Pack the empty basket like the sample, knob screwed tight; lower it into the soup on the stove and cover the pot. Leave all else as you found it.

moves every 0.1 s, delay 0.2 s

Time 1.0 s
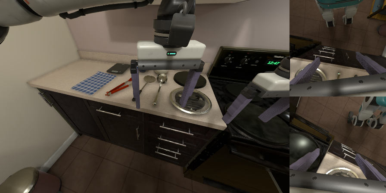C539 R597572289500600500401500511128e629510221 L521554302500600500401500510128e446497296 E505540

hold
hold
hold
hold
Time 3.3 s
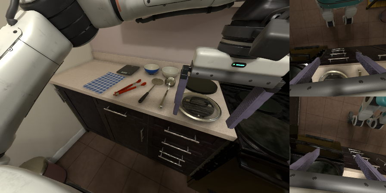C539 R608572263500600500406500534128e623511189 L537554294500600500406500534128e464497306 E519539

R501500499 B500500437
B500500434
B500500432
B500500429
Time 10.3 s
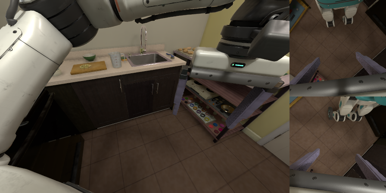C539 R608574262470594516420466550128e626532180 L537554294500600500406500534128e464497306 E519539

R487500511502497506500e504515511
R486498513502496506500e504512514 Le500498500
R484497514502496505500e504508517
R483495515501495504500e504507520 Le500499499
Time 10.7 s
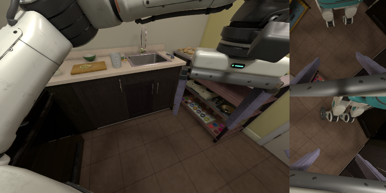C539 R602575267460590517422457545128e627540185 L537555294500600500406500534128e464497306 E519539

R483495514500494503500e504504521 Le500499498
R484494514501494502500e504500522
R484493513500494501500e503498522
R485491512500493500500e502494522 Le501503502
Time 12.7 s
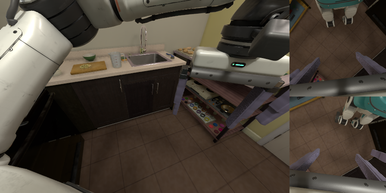C539 R589553283484599500405484527128e623510215 L537554294500600500406500534128e464498306 E519539

R507489498500503494500e493484497
R507490498500503495500e493486496
R507492498500502496500e494488496
R506492498500502496500e495490497
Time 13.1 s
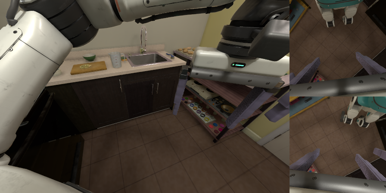C539 R593548282494600500405495531128e619500214 L537555294500600500406500534128e464497306 E519539

R505493498500502497500e495492497
R504495498500502498500e496494497
R503497499500501498500
R502498500
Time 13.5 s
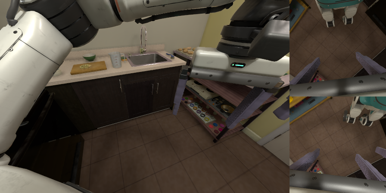C539 R595544281499600500406499534128e617497212 L537554294500600500406500534128e464497306 E519539

hold
hold
hold
L491499504
L480498509
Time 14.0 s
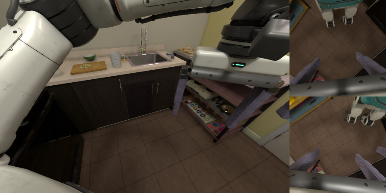C539 R596544281500600500406500534128e617496212 L537554294500600500406500534128e464497306 E519539

R499500500 L467496515
L458494519
L453494521e454501508
L452494521e453502505
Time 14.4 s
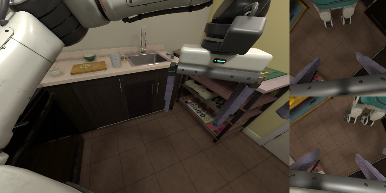C539 R596544281500600500406500534128e617496212 L526553299500600500406500534128e450498311 E519539

L452494521e454505503
L452494522e456507500
L452494522e457508498
L452494521e459508495
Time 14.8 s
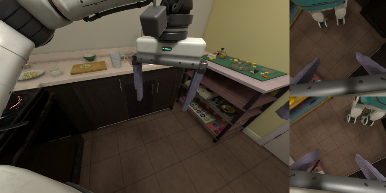C539 R596544281500600500406500534128e617496212 L505551309501600500406501534128e429500312 E519539

L452494521e459502488
L452494521e461502486
L452493521e464503485
L453494522e467502483
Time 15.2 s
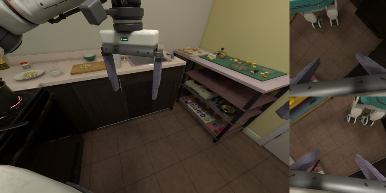C539 R596544281500600500406500534128e617496212 L484548318501600500406501534128e410503308 E519539

L453494522e470500481
L455494521e474502483
L464495516e482502487
L476497510e489499490
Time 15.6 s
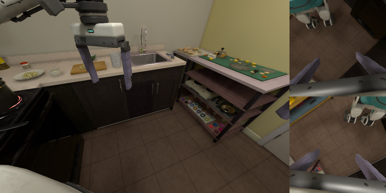C539 R596544281500600500406500534128e617496212 L463545328501600500406501534128e396504301 E519539

L489499505
L497500502
hold
hold
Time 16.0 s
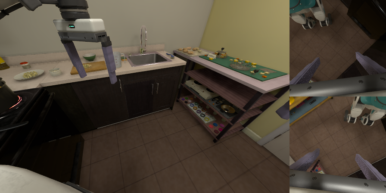C539 R596544281500600500406500534128e617496212 L454544332500600500406501534128e393504298 E519539

E498500
E482500
E452500
E420500
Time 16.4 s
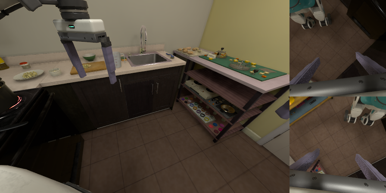C539 R595544283500600500405500532128e617496214 L452544331500600500405500532128e392504296 E518539

E399500
E397500
E416500
E448500
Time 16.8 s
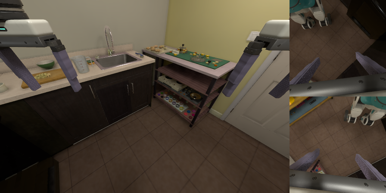C539 R567544316500600500400500494128e614496260 L417544307500600500400500494128e375504252 E496539

hold
hold
hold
hold
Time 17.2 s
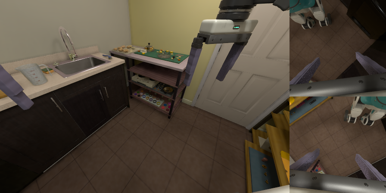C539 R551544327500600500403500477128e607496281 L405544292500600500403500477128e373504230 E486539

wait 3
B504500500
B511500501
B518500503
B525500504
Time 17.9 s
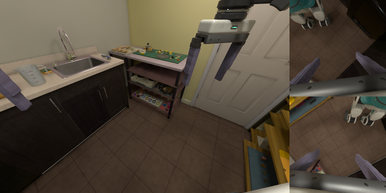C538 R551544327500600500403500476128e606496281 L405544292500600500403500477128e372504230 E486539

B532500504
B539500505
B544500506
B549500506
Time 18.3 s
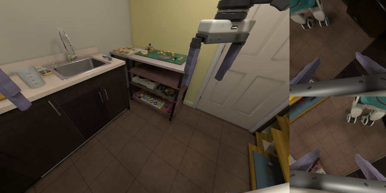C538 R551544327500600500403500476128e607496281 L405544292500600500403500477128e372504230 E486539

B554501507
B559501508
B562500508
L500500501 B565500509
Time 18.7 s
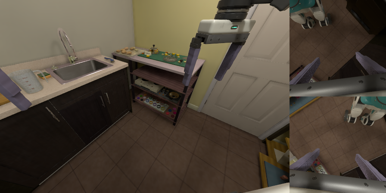C539 R551544327500600500403500476128e607496281 L405544292500600500403500477128e372504230 E486539

B568501509
B570501509
B570501509
B570501510
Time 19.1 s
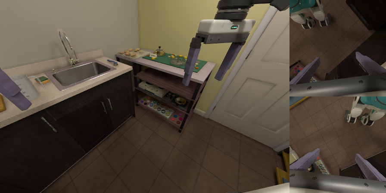C539 R551544327500600500403500476128e607496281 L405544292500600500403500477128e373504230 E486539

B570500510
B569500509
B567500509
B565501508
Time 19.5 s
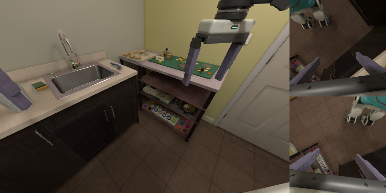C539 R551544327500600500403500476128e608496277 L405544292500600500403500477128e374504226 E486539

B561501508
B557501508
B553500507
B548500506
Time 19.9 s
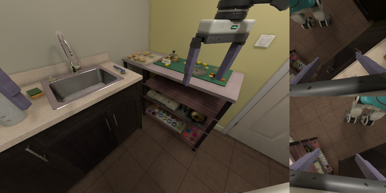C539 R551544327500600500403500476128e607496281 L405544292500600500403500477128e373504229 E486539

B542500506
B536500505
B530500504
B523500503
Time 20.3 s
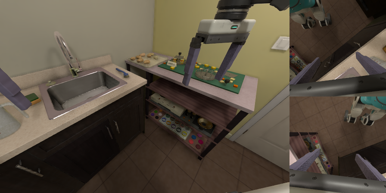C539 R551544327500600500403500476128e607496281 L405544292500600500403500477128e373504229 E486539

B516500502
B509500501
hold
hold
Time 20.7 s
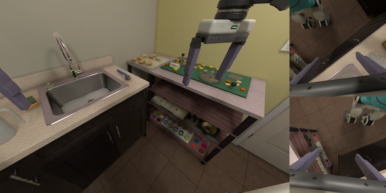C539 R551544327500600500403500476128e607496281 L405544292500600500403500477128e373504229 E486539

E501500
E514500
E541500
E575500
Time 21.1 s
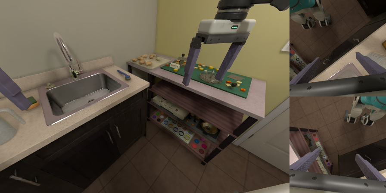C539 R552544326500600500403500478128e607496279 L406544293500600500402500478128e373504231 E486539

E604500
E621500
E622500
E605500
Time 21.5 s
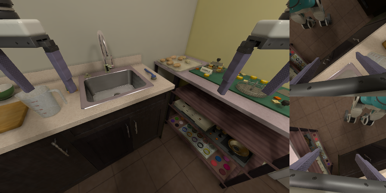C539 R585544298500600500401500517128e618496234 L437544323500600500401500517128e383504279 E509539

E574500
hold
hold
hold
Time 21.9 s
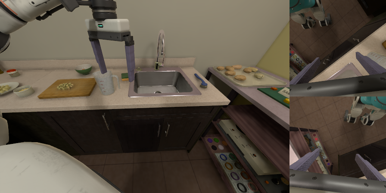C539 R604544261500600500414500552128e611496189 L476544339500600500414500552128e409504317 E530539

hold
hold
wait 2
B502500498
B505500494
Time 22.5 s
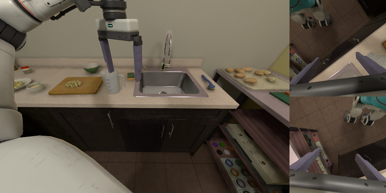C539 R604544259500600500415500553128e610496187 L478544339500600500415500553128e411504319 E532539

B510500487
B516500479
B522499472
R501501500 B526499465
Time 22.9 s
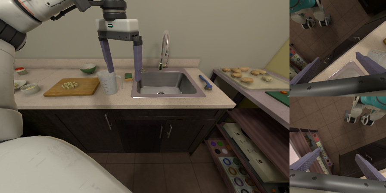C539 R605544259500600500415500553128e611496187 L478544339500600500415500553128e411504319 E532539

L502500501 B531499459
B535499453
B540498448
R501500500 B544498442
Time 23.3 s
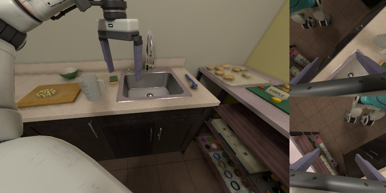C539 R605544259500600500415500553128e611496186 L478544339500600500415500553128e411504319 E532539

B547497437
L501500500 B550497433
L501500499 B553496429
B556496425
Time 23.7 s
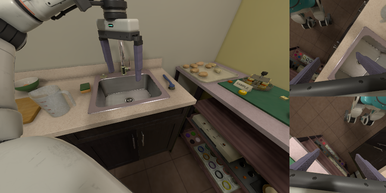C539 R605544258500600500415500553128e611496186 L478544339500600500415500553128e411504319 E532539

B558496423
L501500500 B560496421
B561495419
B561495418
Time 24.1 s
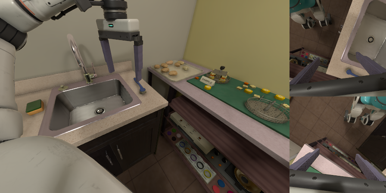C539 R605544258500600500415500553128e611496186 L478544339500600500415500553128e411504319 E532539

R501501499 B561495418
B561495418
B561496419
B560496421
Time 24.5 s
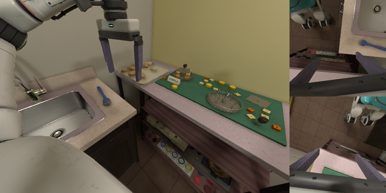C539 R605544258500600500415500553128e611497186 L478544339500600500415500553128e411504319 E532539

B558496423
B556496425
B553496428
B550497433
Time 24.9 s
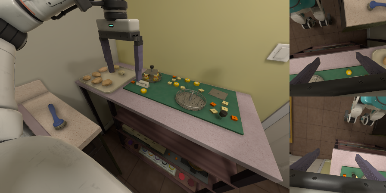C539 R605544258500600500415500553128e611497186 L478544339500600500415500553128e411504319 E532539

B547497437
B544498442
B540498447
B535499453
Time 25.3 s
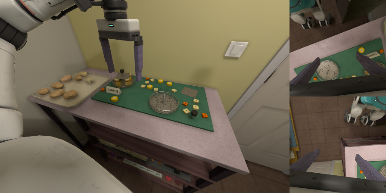C539 R605544258500600500415500553128e610497186 L478544339500600500415500553128e411504319 E532539

R499499500 B531499459
R499499500 B526499466
L499500500 B521499472
B516500479
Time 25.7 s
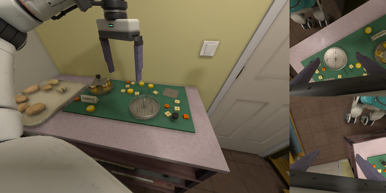C539 R604544259500600500415500553128e610496186 L478544339500600500415500553128e411504319 E532539

L498499499 B510500486
R499500501 B505500493
hold
hold
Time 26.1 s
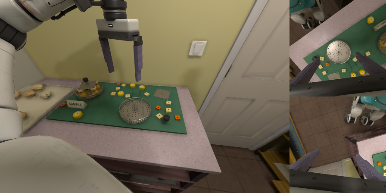C539 R604544259500600500415500553128e610496186 L478544339500600500415500553128e411504319 E532539

hold
hold
L500501501500499500460
L498505504500495500460
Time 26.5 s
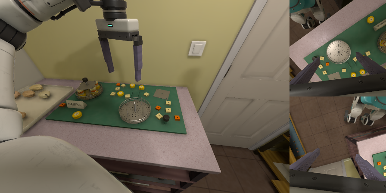C539 R605544259500600500415500553128e610496187 L478544339500600500415500553128e411504319 E532539

L496509508500490500460
L494513513500485500500
L493516515500482500460
L493518516500481500462
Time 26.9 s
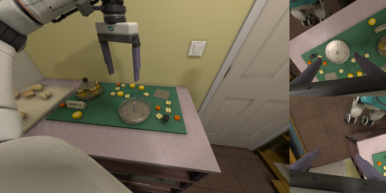C539 R604544259500600500415500553128e610496187 L476548343500600500409500541093e410506319 E532539

L493517516500481500500
L493517516500481500500
L492517516501481500500
L492517516501481500500e495504499
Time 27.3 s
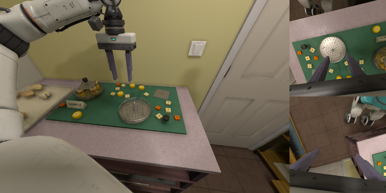C539 R604544259500600500415500553128e610496187 L474554349500600499401500516055e408509320 E532539

L493517516500481500500
L493516515500482500500
L493517515500482500500
L493517516501481500500
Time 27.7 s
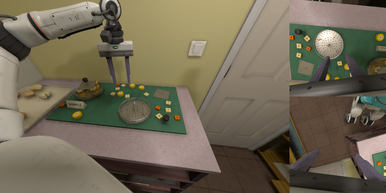C539 R604544259500600500415500553128e610496187 L470563357500600499401500483055e406512320 E532539

L492517516501481500500
L493517516500481500500
L493517516500481500500
L493517516501481500500
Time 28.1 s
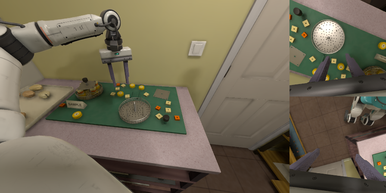C539 R605544259500600500415500553128e611496187 L467571364500600499411500455055e406515321 E532539

L492517515501481500500e500502501
L493517515500482500500
L493516516500482500500
L493517516500481500500
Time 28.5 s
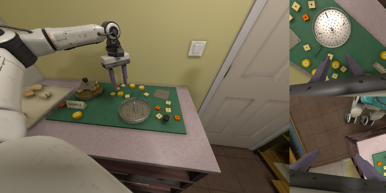C539 R604544259500600500415500553128e611496187 L464578371500600500427500431055e407516322 E532539

L493517516501481500500
L492517516501481500500
L493516516501481500500
L493517515500481500500
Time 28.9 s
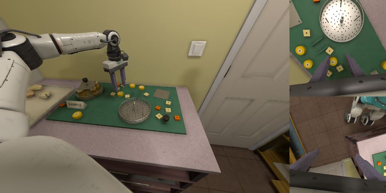C539 R605544259500600500415500553128e611496187 L460586378500600500451500413055e408519324 E532539

L493517515500481500500
L492517516501481500500
L493516516501482500500
L494514513500485500500
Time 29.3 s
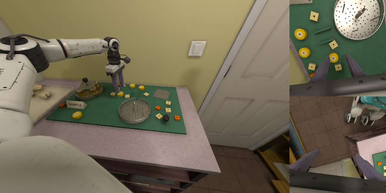C539 R605544259500600500415500553128e610496187 L457594385500600500478500402055e411521326 E532539

L496511510500488500500e506501502
L497506506501493500500
L499501502
hold
